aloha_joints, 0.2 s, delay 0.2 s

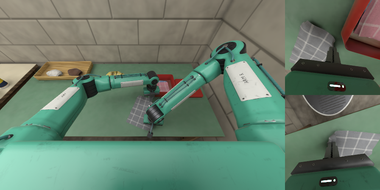R joints 92 15 -131 129 58 -62 130, 339 -63 33, 9 -1 -100, 11 99 0, 3. L joints 68 8 -91 81 77 -84 -98, 531 -63 34, -14 -2 -99, 15 -99 0, 2. Torso joints 683. Base. Head 0 54. Camera 129 0 664, 58 0 -81, 0 -100 0
[1.188, 0.146, -1.583, 1.421, 1.341, -1.472, -1.709, 0.02, 1.605, 0.256, -2.283, 2.248, 1.019, -1.075, 2.265, 0.03, 0.683, 0.000, 0.000, 0.000, 0.002, 0.948]

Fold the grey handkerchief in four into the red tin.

[1.179, 0.117, -1.591, 1.389, 1.331, -1.461, -1.714, 0.15, 1.552, 0.313, -2.265, 2.246, 0.988, -1.111, 2.212, 0.17, 0.686, 0.000, 0.000, 0.000, 0.003, 0.948]
